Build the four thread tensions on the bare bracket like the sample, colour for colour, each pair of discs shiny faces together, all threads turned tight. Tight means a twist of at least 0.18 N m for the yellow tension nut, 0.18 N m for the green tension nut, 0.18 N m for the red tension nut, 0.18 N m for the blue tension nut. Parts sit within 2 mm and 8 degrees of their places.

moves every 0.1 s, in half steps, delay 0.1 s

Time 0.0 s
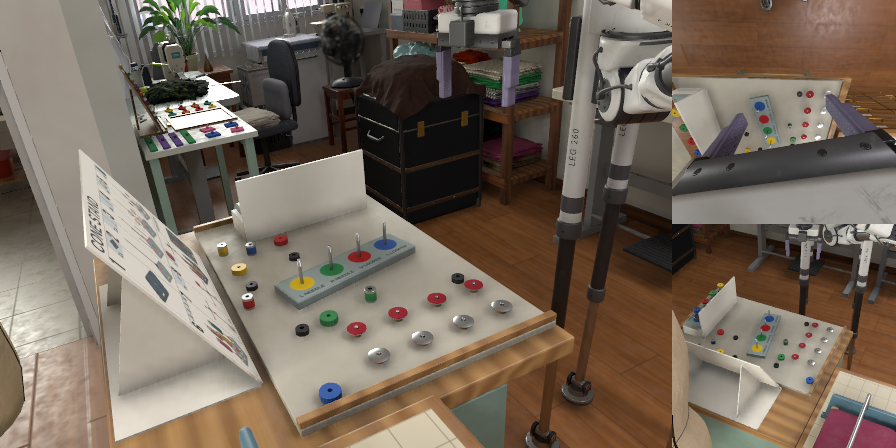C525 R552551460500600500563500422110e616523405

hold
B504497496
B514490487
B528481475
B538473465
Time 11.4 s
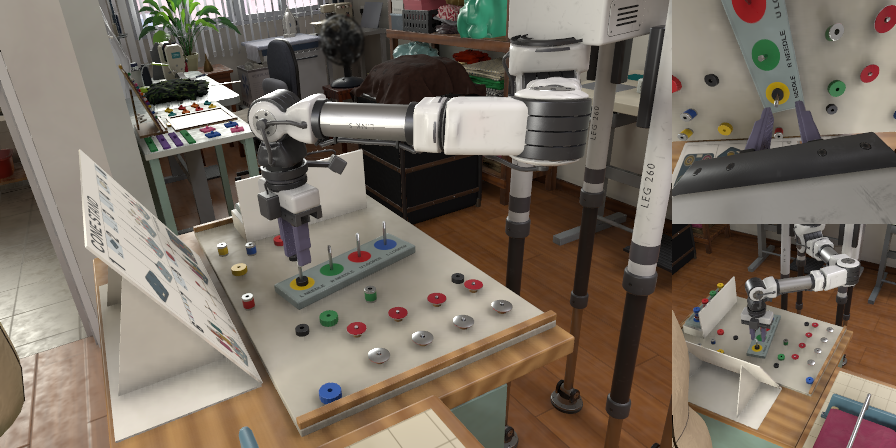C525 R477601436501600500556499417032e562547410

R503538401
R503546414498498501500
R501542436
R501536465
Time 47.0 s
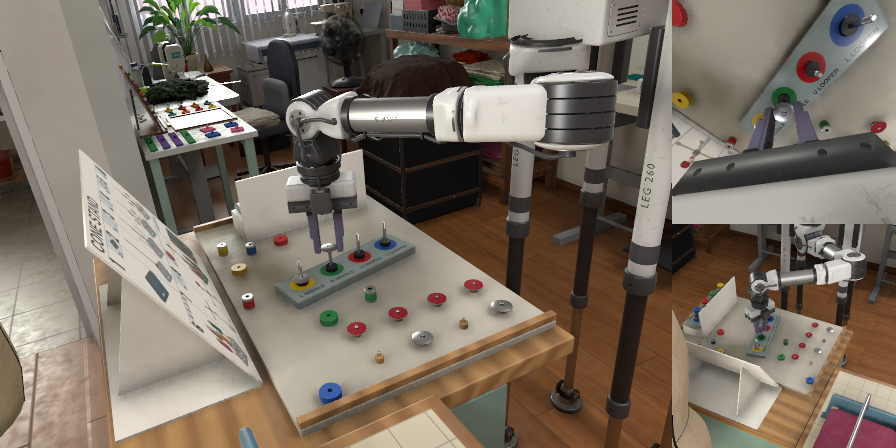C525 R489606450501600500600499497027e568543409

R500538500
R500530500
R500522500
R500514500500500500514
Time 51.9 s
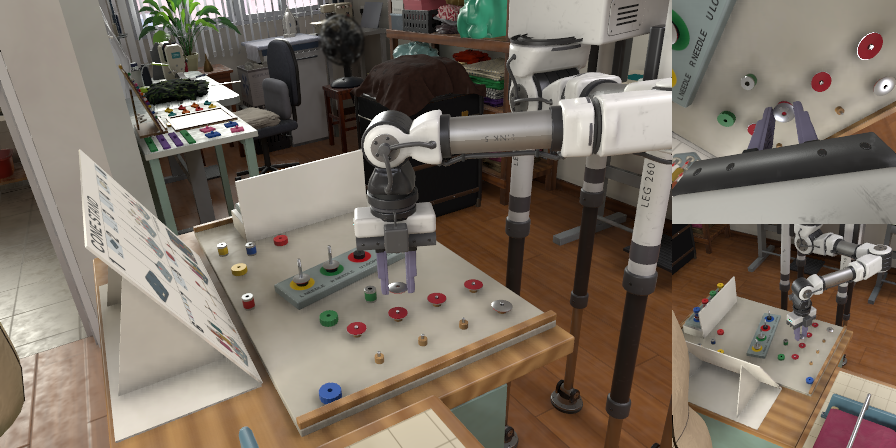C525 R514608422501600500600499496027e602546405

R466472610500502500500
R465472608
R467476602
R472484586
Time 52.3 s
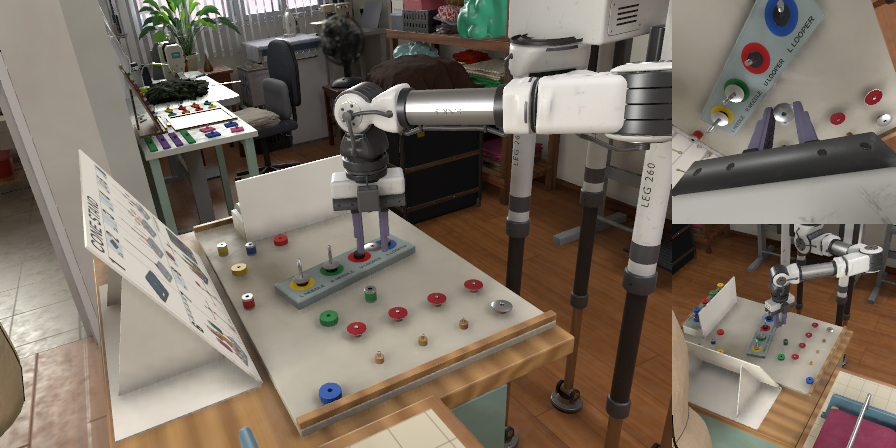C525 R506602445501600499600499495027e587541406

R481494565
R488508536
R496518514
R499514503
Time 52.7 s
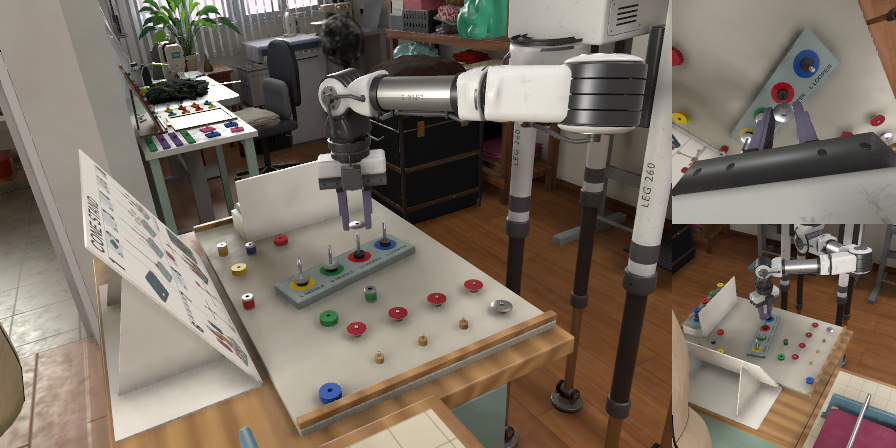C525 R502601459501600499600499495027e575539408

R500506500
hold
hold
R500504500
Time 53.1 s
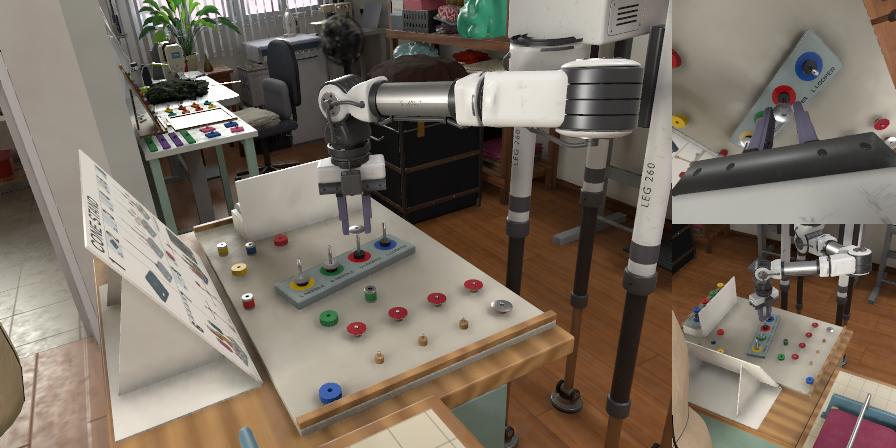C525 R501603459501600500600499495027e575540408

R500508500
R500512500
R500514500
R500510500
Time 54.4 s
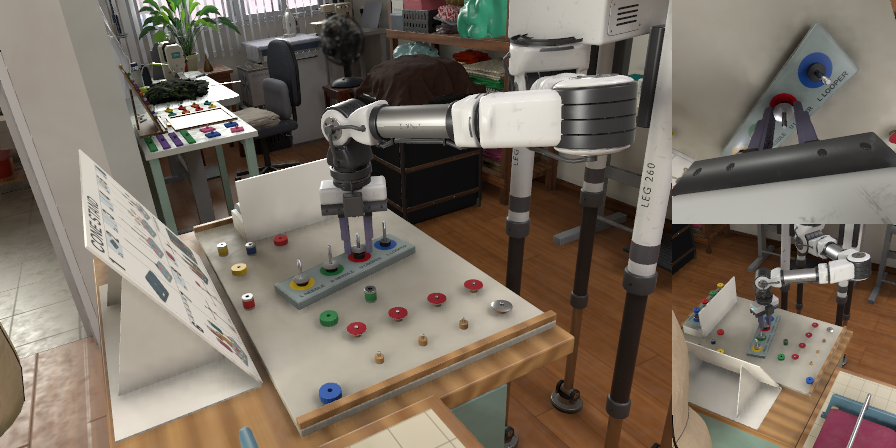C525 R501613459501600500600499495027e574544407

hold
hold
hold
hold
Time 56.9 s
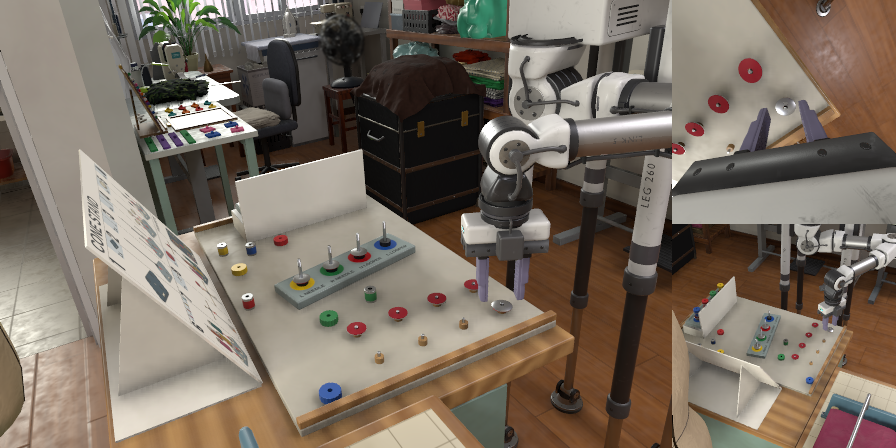C525 R552614415500600500600500494041e642553419

R500514500
hold
hold
R500500500500500500460
hold
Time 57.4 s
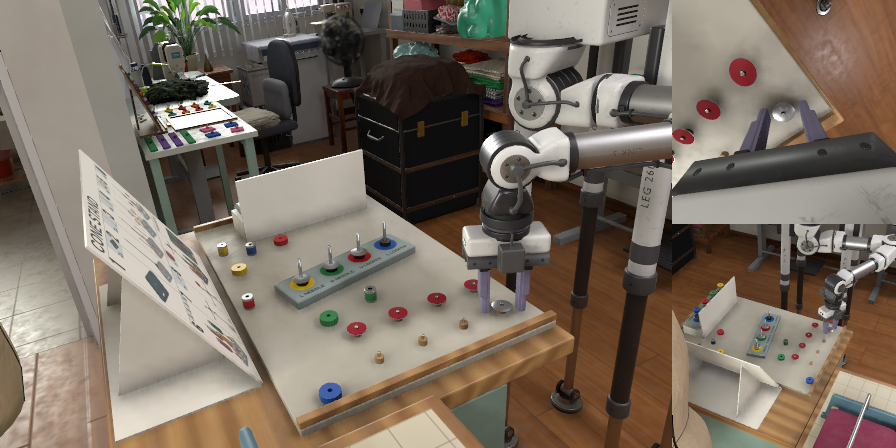C525 R553618415500600500600500494041e642555419

hold
hold
hold
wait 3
R500488500
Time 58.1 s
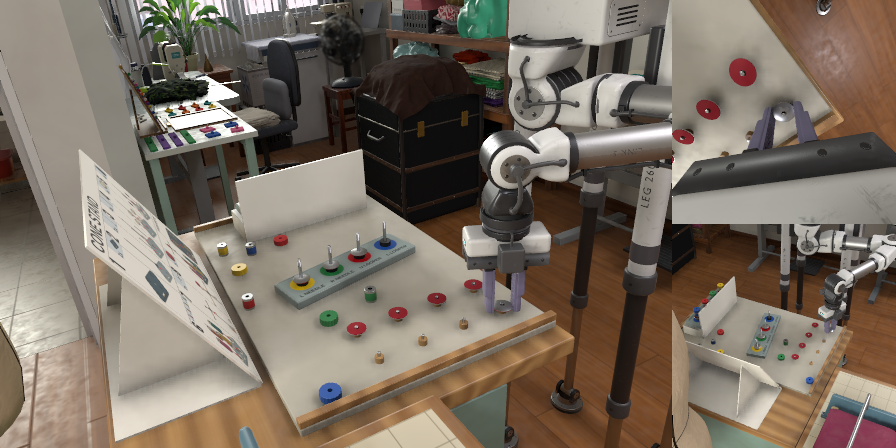C525 R553618415500600500600500494027e642555419

R497476504
R487472518
R474474537
R459476559
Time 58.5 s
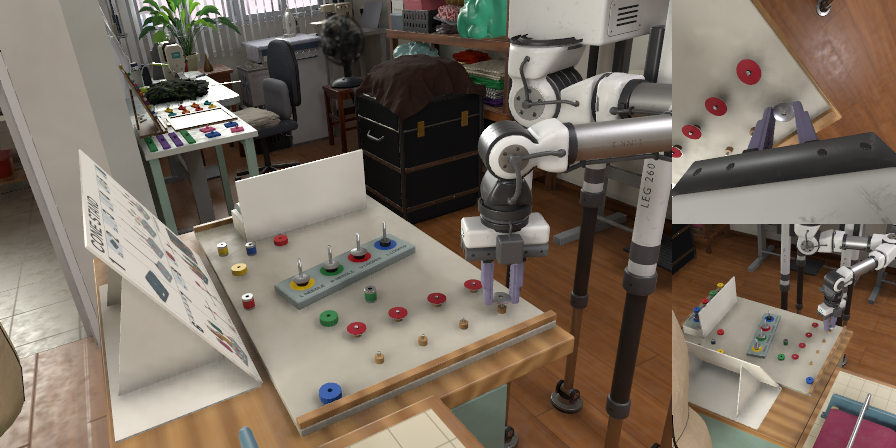C525 R552614417500600500600500494027e641553418

R445476575
R440476585
R438476586500502500500
R440478585
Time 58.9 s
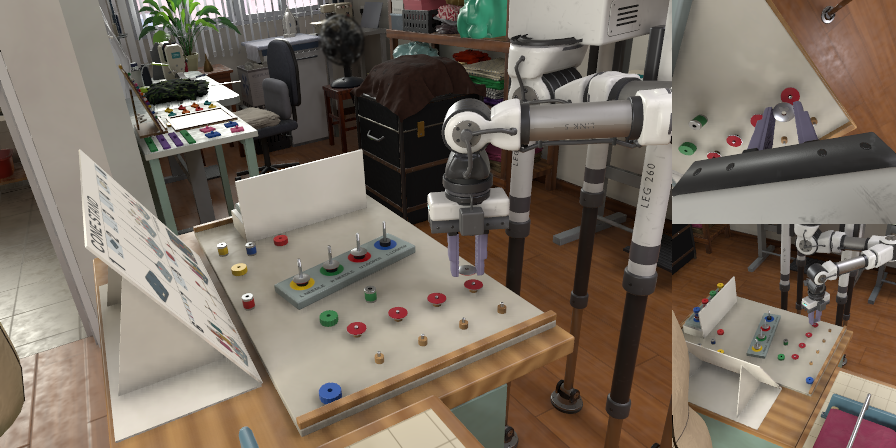C525 R539608433501600500600499494027e623547410

R440478585
R440476585
R440476585
R441476584503502501500
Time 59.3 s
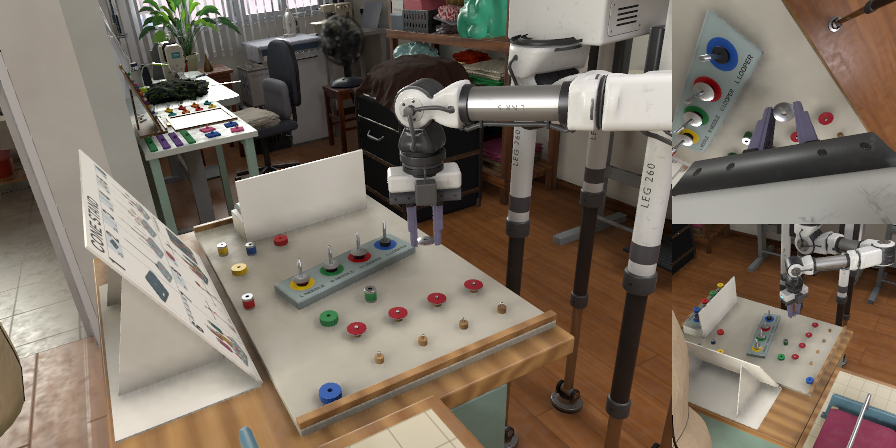C525 R528604449501600499600499493027e606543407

R446480580
R455490563
R466500546
R482510526
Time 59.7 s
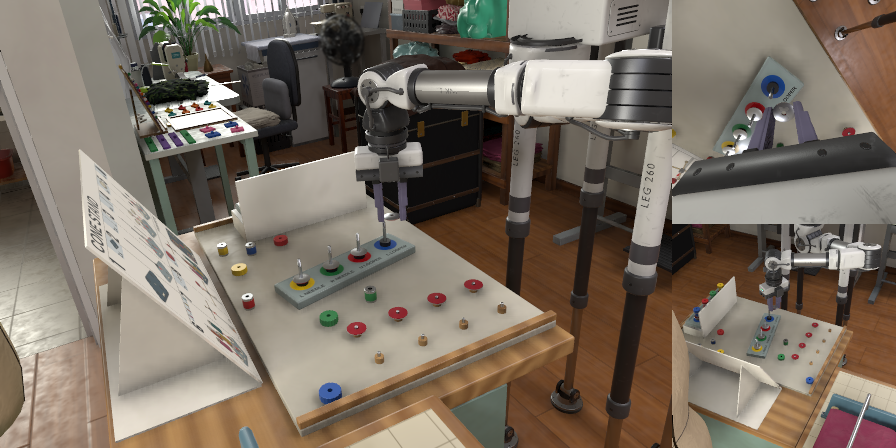C525 R516600465501600500600499493027e585538407

R493516508
R500514500
hold
hold
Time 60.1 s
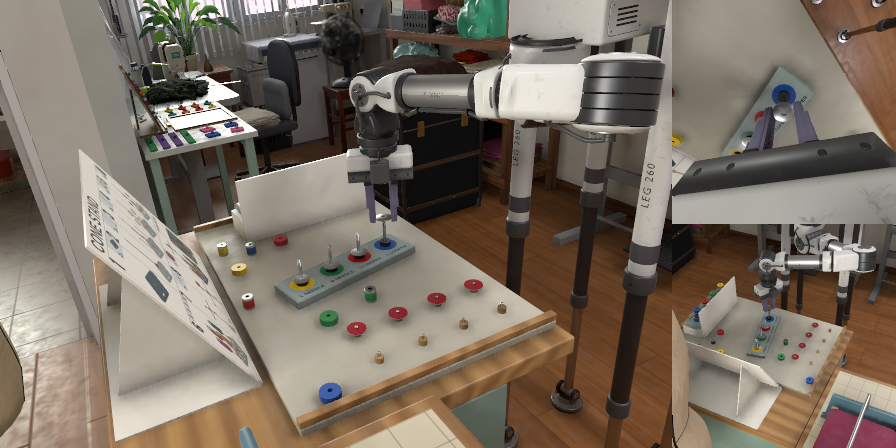C525 R514603468501600500600499493027e580539407

hold
R500504500
R500508500
R500512500
R500514500
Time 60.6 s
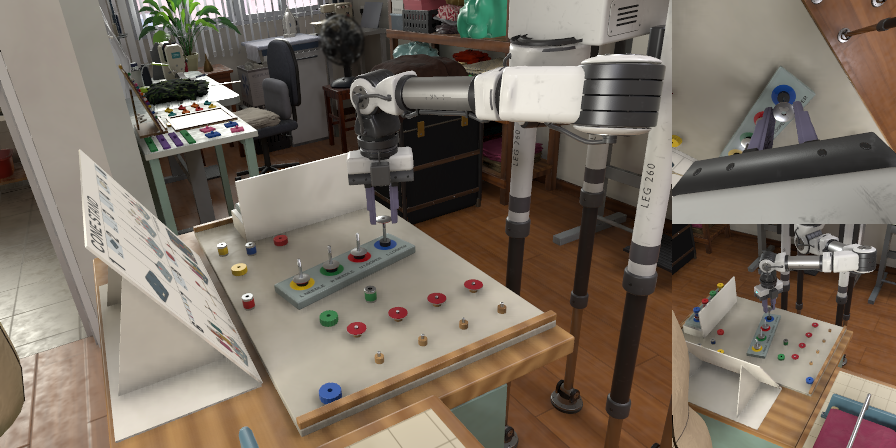C525 R514604468501600500600499493027e580539407

R500510500
hold
R500500500
hold
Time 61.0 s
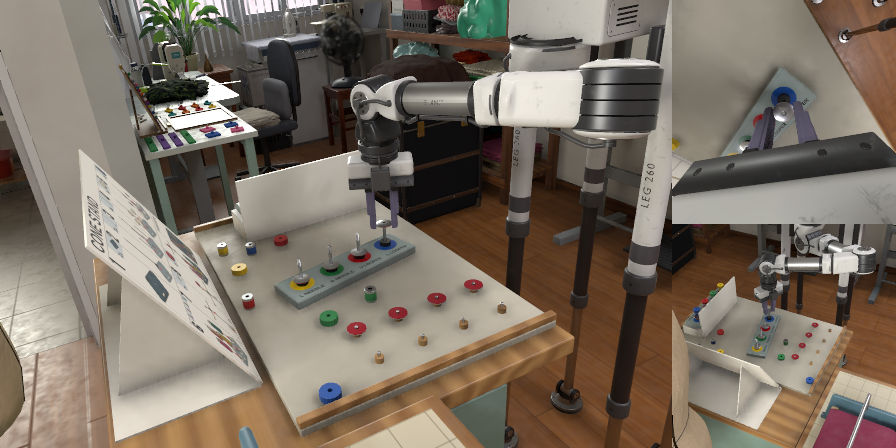C525 R514606468501600500600499493027e580540407

R500502500
R500516500
R500532500
R500536500
R500532500
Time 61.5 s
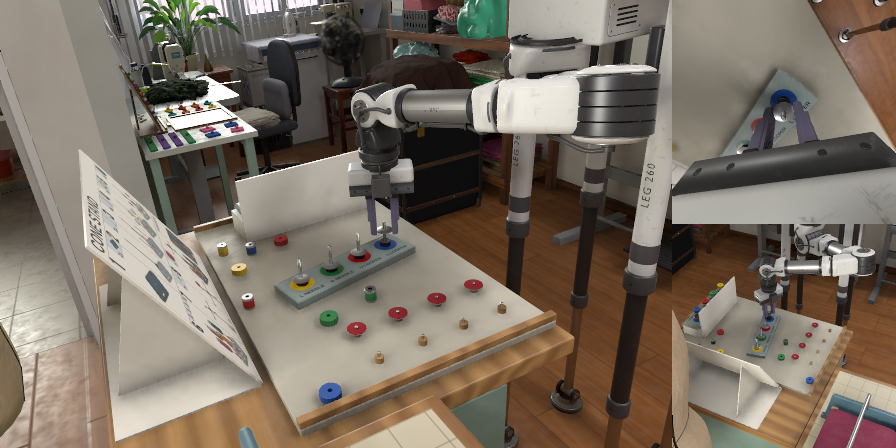C525 R514611468501600500600499492027e579543407

R500522500
R500514500500500500514
hold
hold
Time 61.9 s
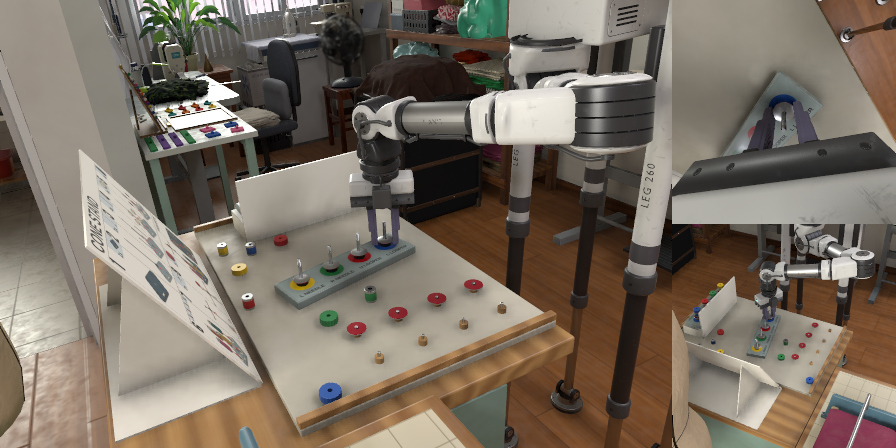C525 R514614468501600500600499492027e578544407

hold
hold
hold
hold
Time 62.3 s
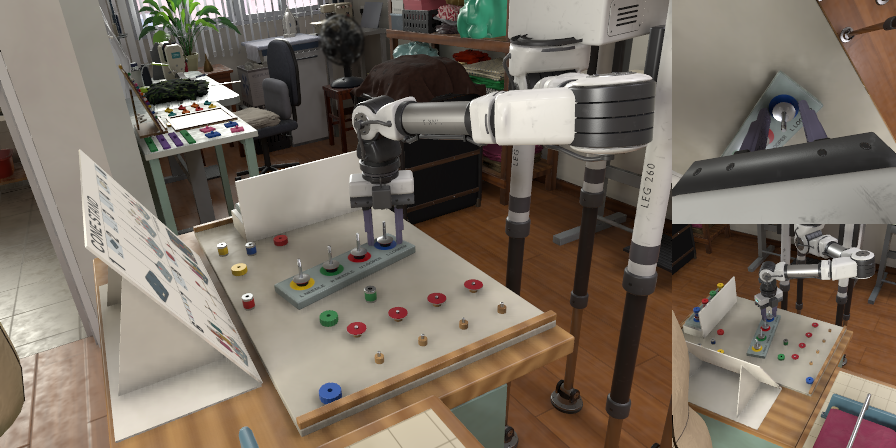C525 R514614468501600500600499492041e578544407

hold
R500490500
R501480497e506498499
R507478480
R514484458
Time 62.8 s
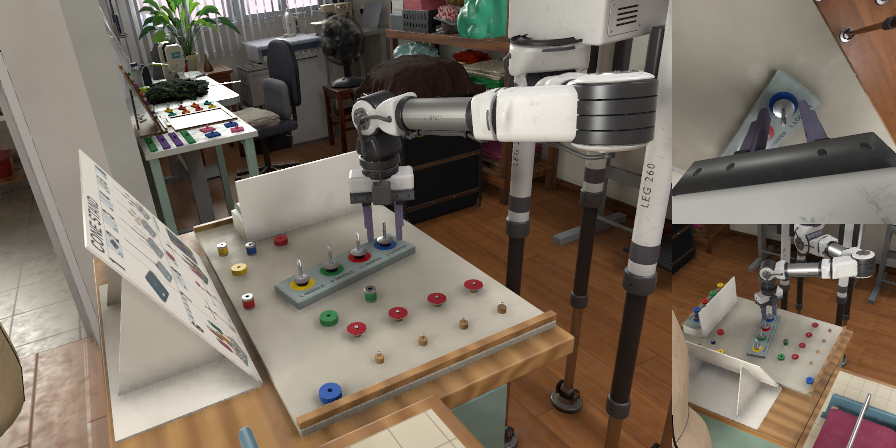C525 R514612468501600500600500492041e579544407

R522490431500502500500
R528492414
R532494405
R533496402498502501500
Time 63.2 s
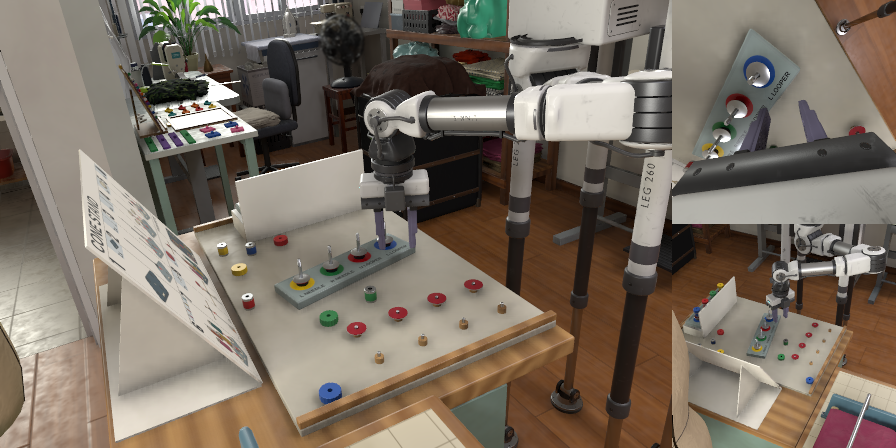C525 R519609453500600501600500492041e593544405

R533496402
R531496403
R529504411
R526514422499502498500
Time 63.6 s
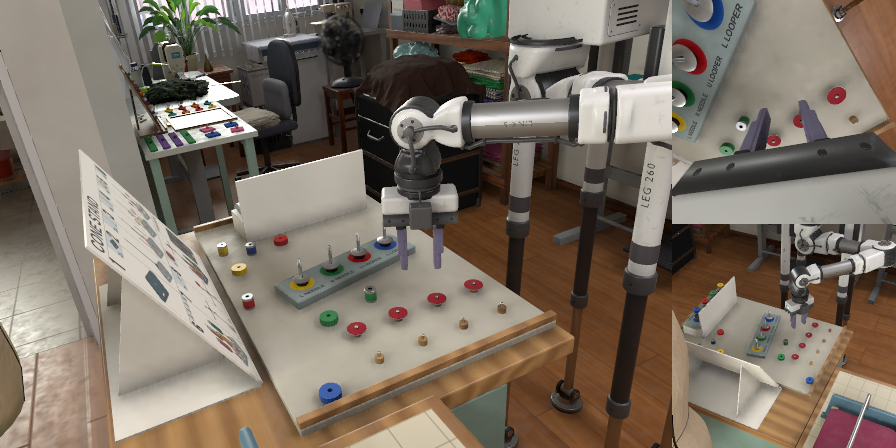C525 R526609432500600500600500491041e611546407

R518530449
R507540476
R502538492
R499526498
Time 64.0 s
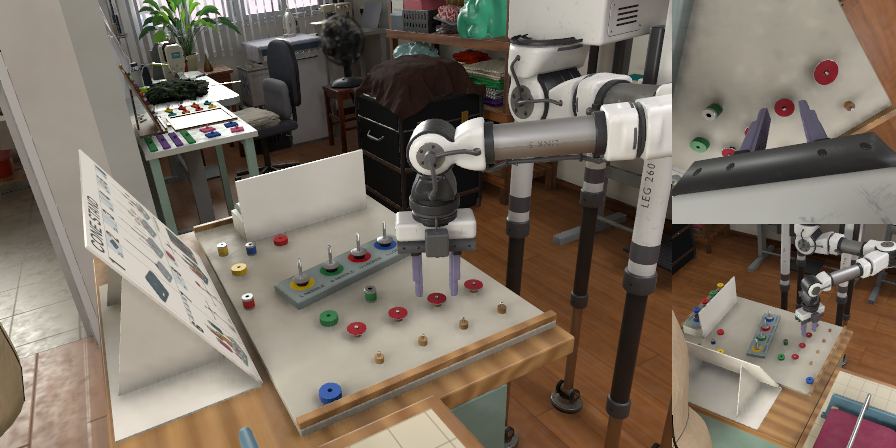C525 R530615423501600500599499490041e618549408

R500512500
hold
R500500500
hold
R500500500500500500460
hold
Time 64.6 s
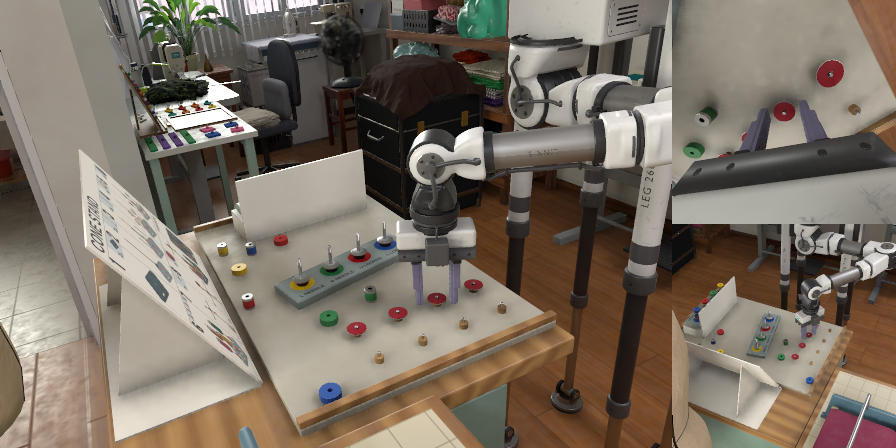C525 R530618423501600500599499490041e617551408

hold
hold
hold
hold
hold
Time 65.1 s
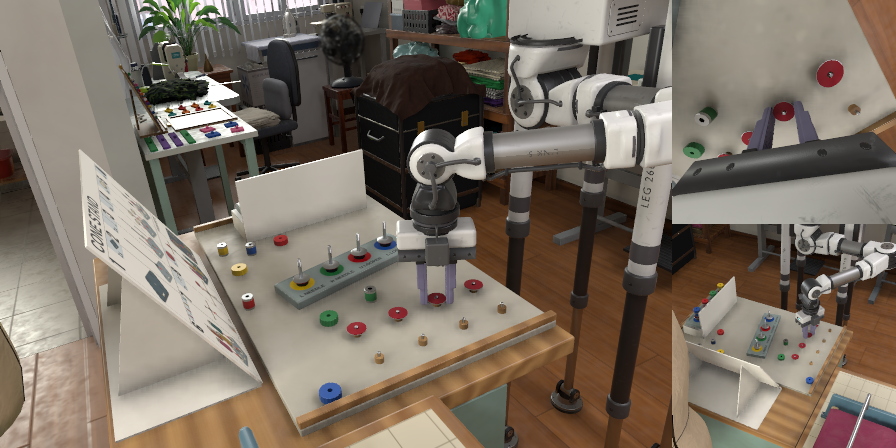C525 R530618423501600500599499490028e618551408

hold
R500488500
R496476502
R477470508
R454472516
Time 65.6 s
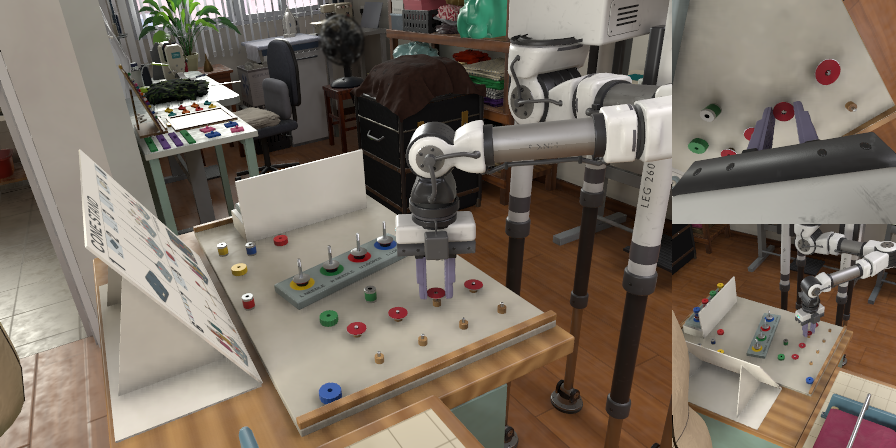C525 R529614423501600500599499490028e617549408

R428472526500502500500
R408472532
R401472536
R399472537501502502500
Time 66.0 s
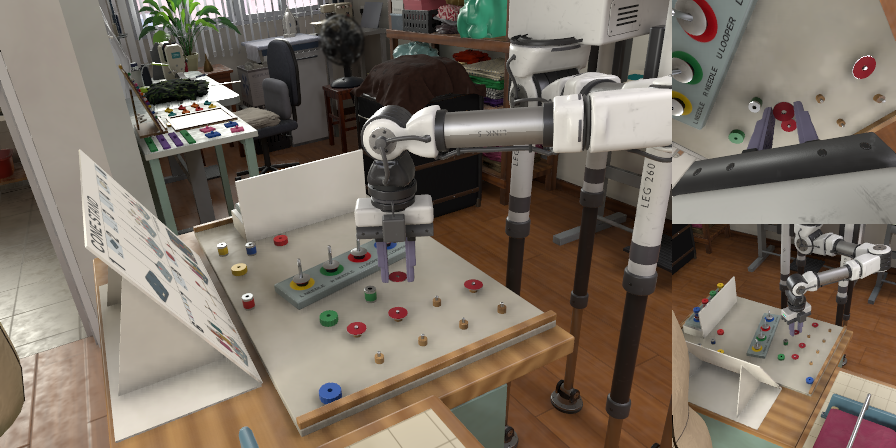C525 R513608428501600500599499489028e602546405

R398472535
R398472535500502500500
R401472536500502500500
R406474533
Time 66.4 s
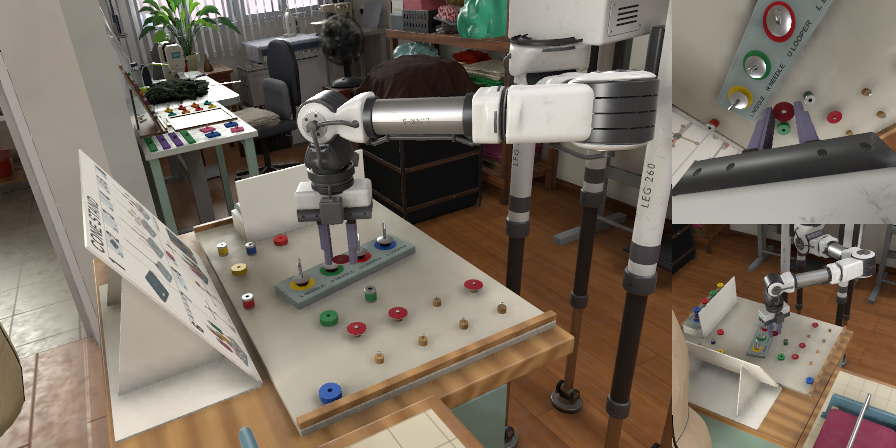C525 R492603436501600500599499488028e579543407

R425484525
R444496519499502503500
R469510510
R490518503
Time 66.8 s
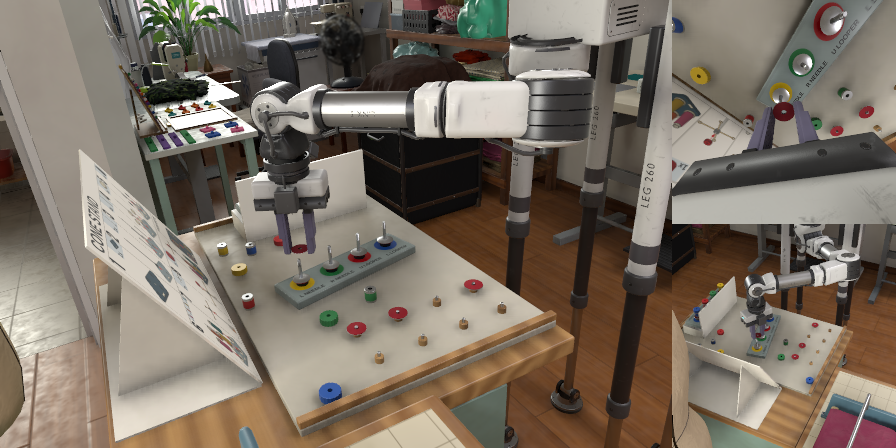C525 R477600440500600500599500487028e562542411

R500514500500500500500
hold
hold
hold
R500504500
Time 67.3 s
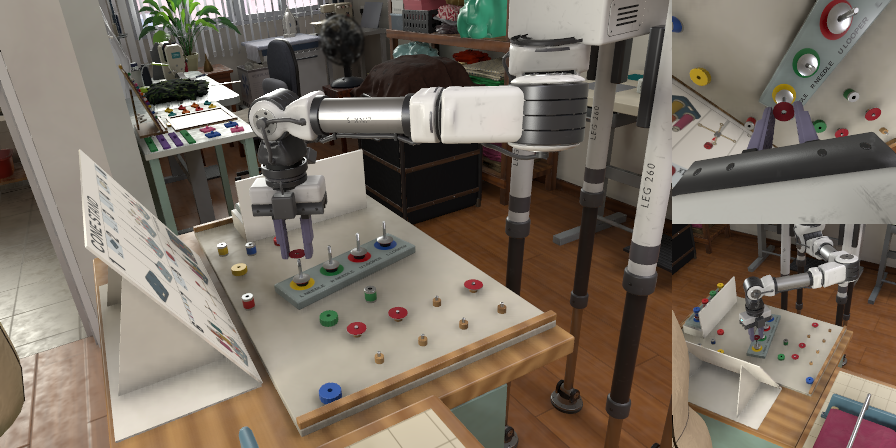C525 R476602441500600500599500487028e561543411

R500508500
R500514500
R500516500
hold
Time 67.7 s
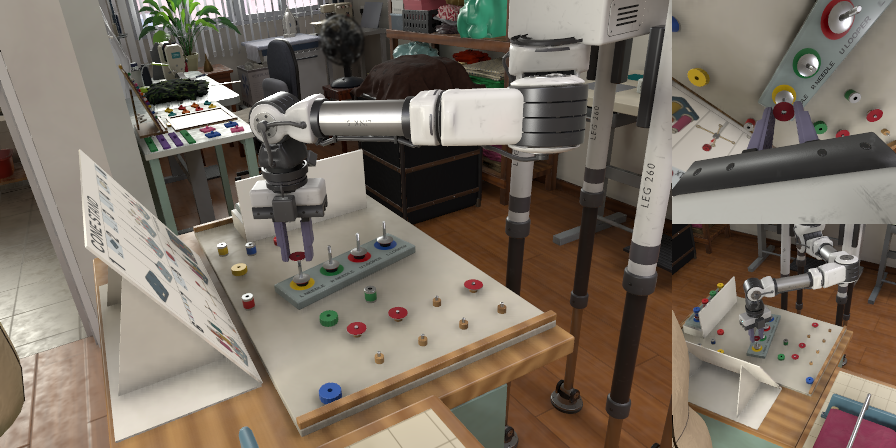C525 R476604441500600500599500487028e561544411

hold
R500500500
hold
R500502500
R500514500
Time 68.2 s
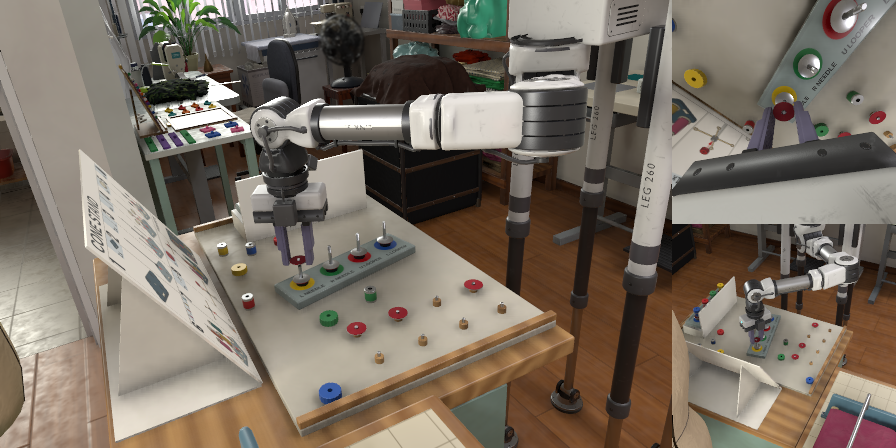C525 R476605441500600500599500487028e561545411

R500526500
R500532500
R500528500
R500520500
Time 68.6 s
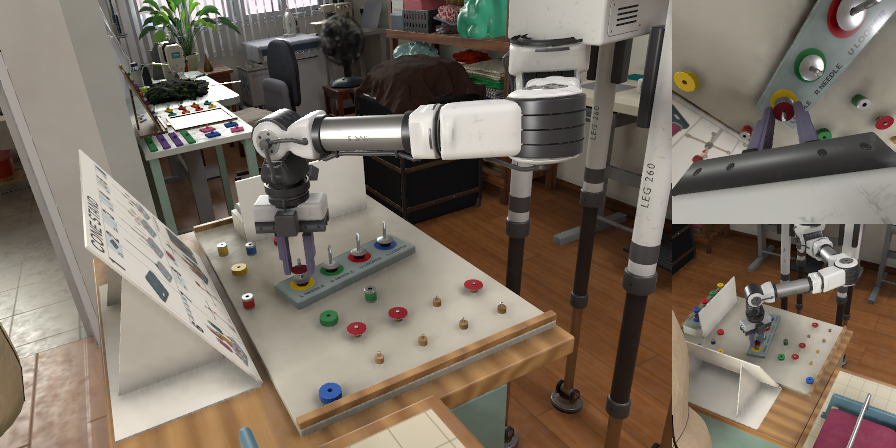C525 R476610441500600500599500487028e561547411

R500512500500500500513
hold
hold
hold
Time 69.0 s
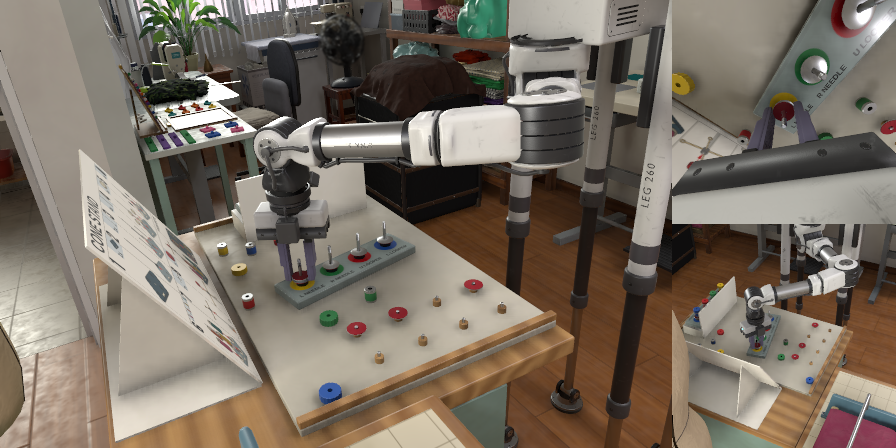C525 R476613441500600500599500486028e561548411

hold
hold
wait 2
R500484500
R503464496
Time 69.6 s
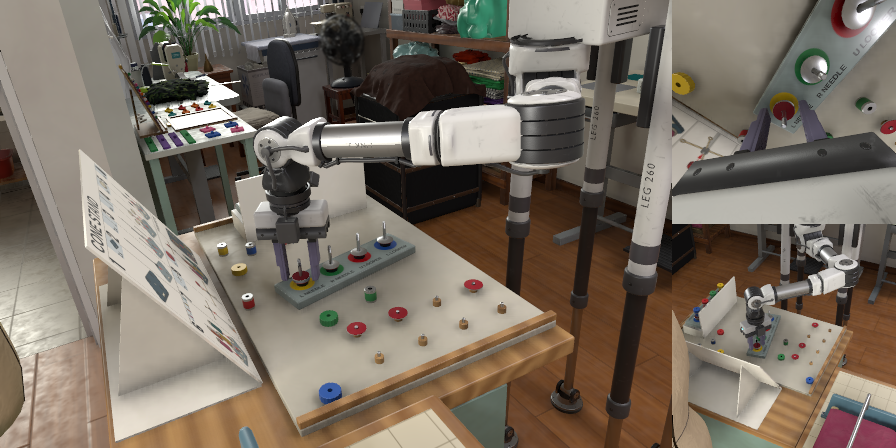C525 R476612441500600500599500487041e561548411

R510448485
R520446471
R536468444
R549498423
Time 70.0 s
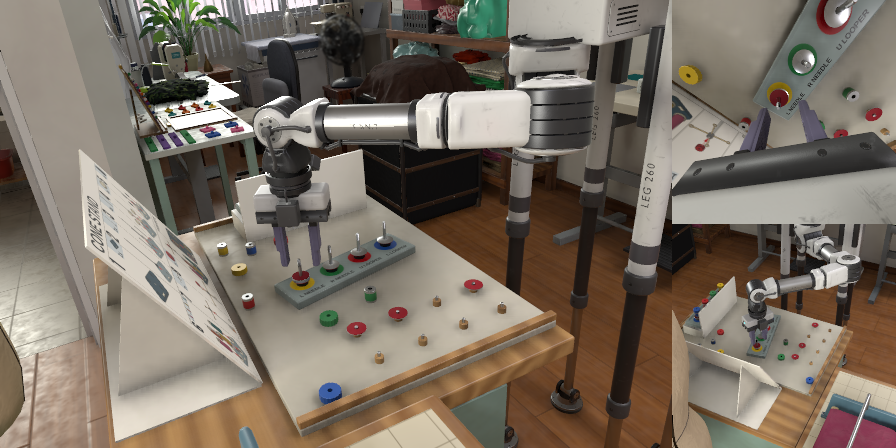C525 R478603438500600500599500486041e564544410

R557524412
R559534411
R554536416
R549536423500502500500
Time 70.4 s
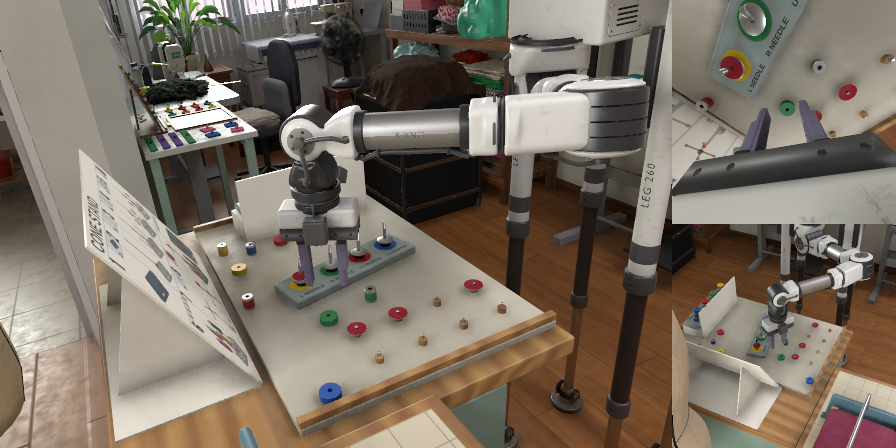C525 R490606420500600500599500487041e578546406

R535540447
R520540471
R506534490e505524497
R503528496
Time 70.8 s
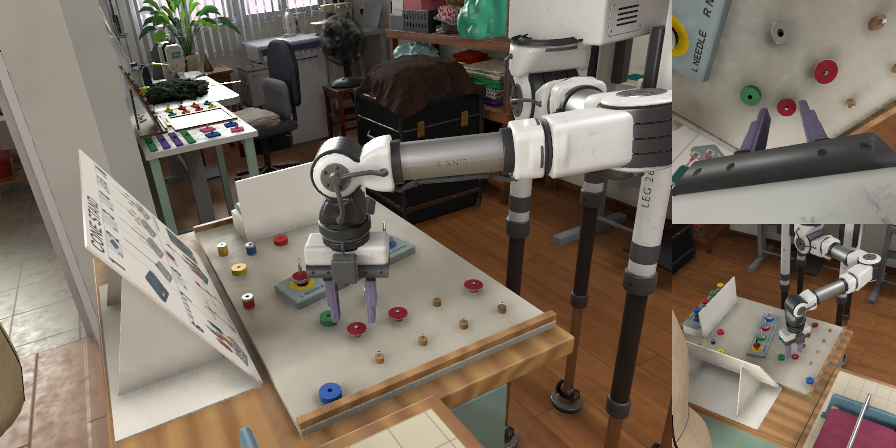C525 R498614409500600501599500486041e587550405

R500516500
hold
hold
hold
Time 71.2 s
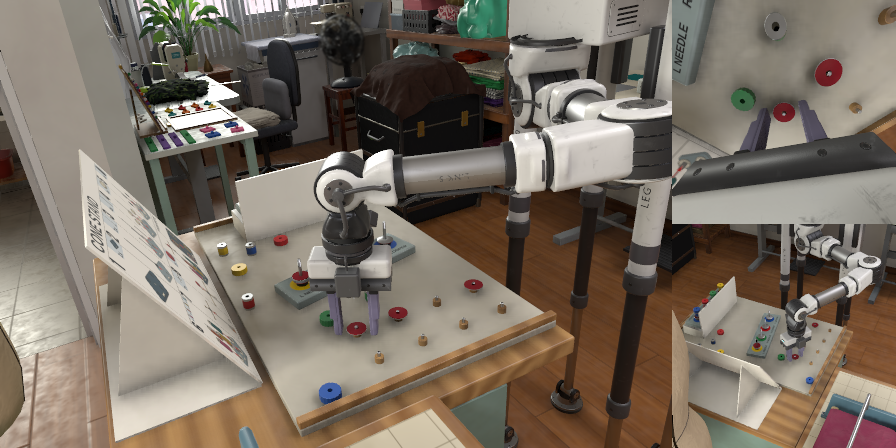C525 R498618409500600500599500486041e587553404

R500500500500500500460
hold
hold
hold
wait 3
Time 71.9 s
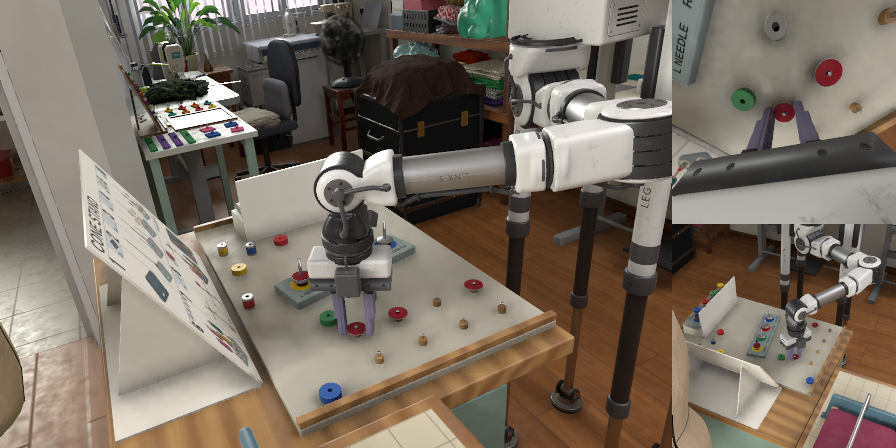C525 R498618409500600500599500486028e587553404

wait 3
R500488500
R499476503
R495468521
R491468546
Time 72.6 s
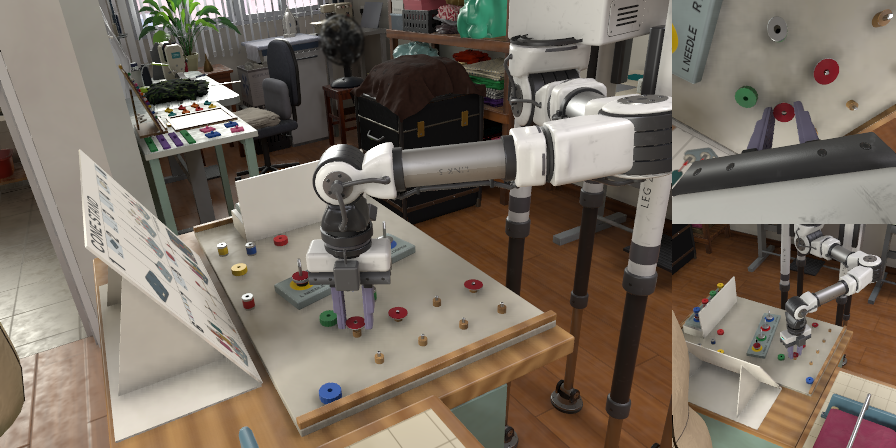C525 R498615409500600500599500486028e587552404

R485466572
R481464590
R479464600
R480464602
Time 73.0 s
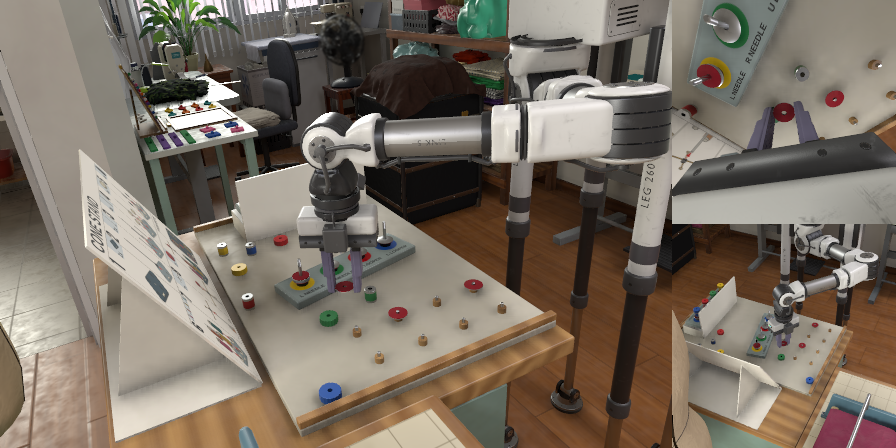C525 R494607425500600500599500486028e583547405

R482466596
R483470589
R486480574502502499500
R489494554
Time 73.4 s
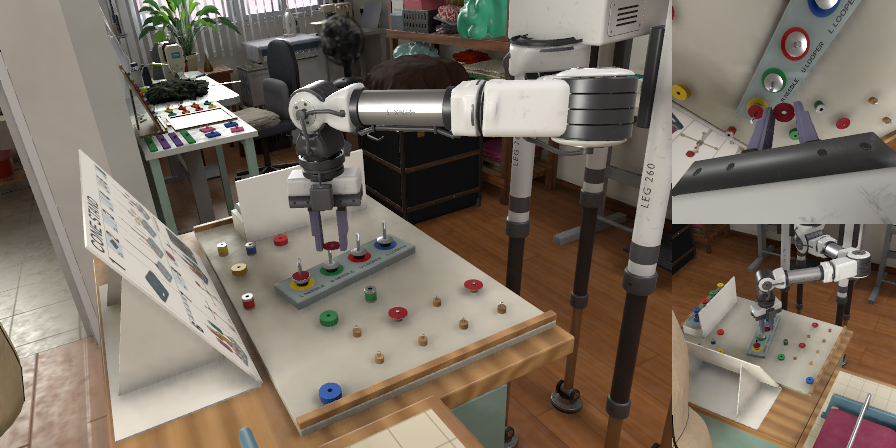C525 R490601445500600500599500486028e573542408

R493508529
R497516511
R499512503
R500506500
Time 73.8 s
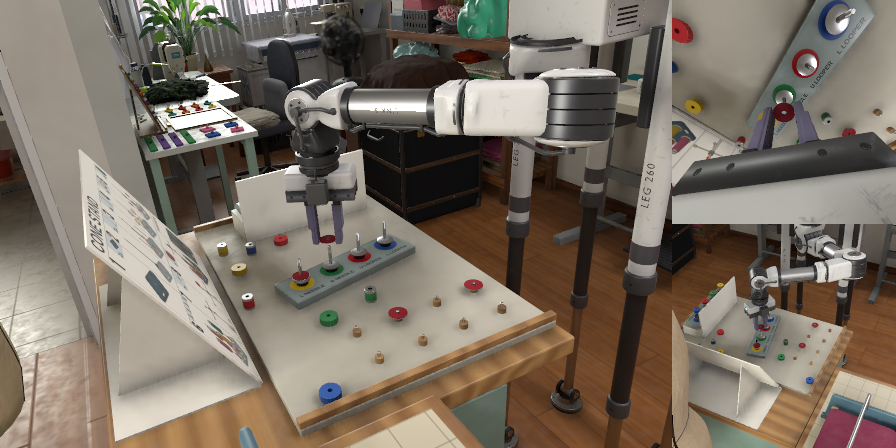C525 R489602450501600500599500485028e569542409

hold
hold
R502504499
R502508499
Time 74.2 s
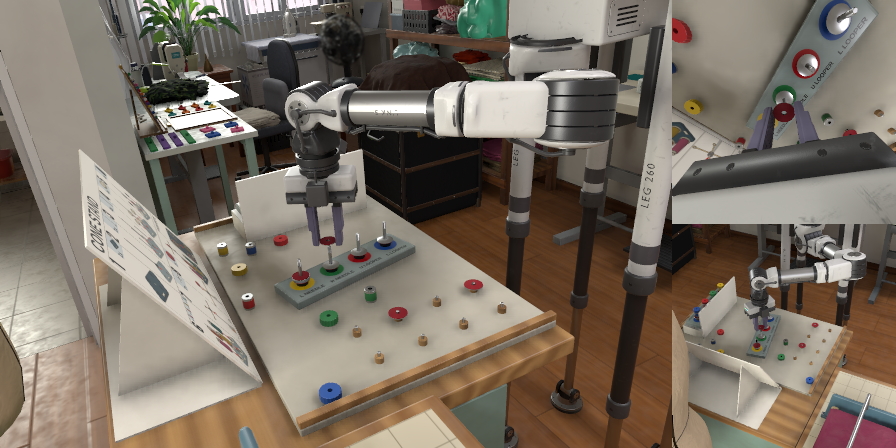C525 R489603450501600500599500485028e569542409

R500512500
R500514500
R500510500
hold
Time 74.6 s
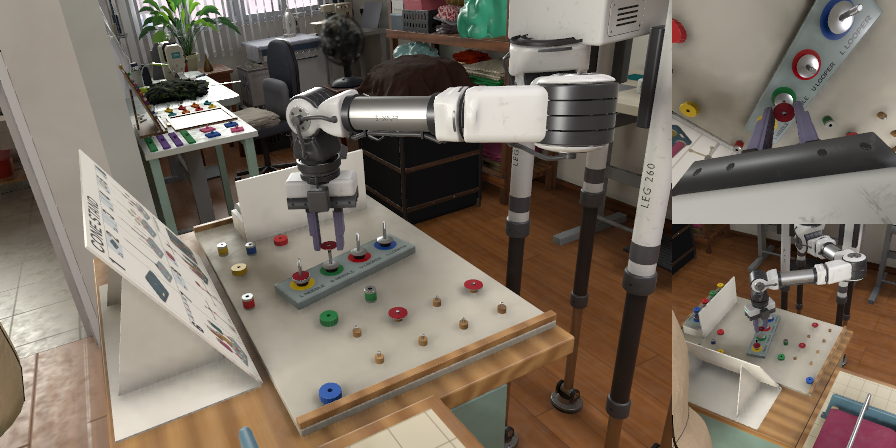C525 R489605450501600501599499485028e569543409

hold
R499514498
R499528498
R498532501
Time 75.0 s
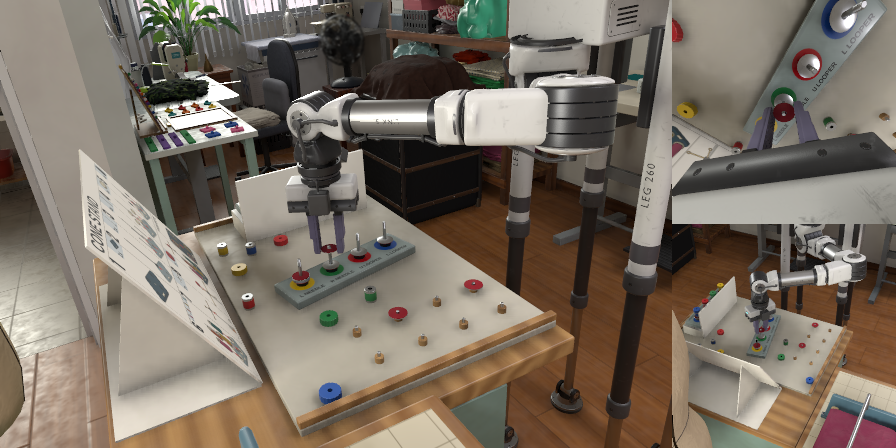C525 R489607450501600501599500485028e569544409

R501526502498500501500
R501518502
R500512500500500500514
R500506500
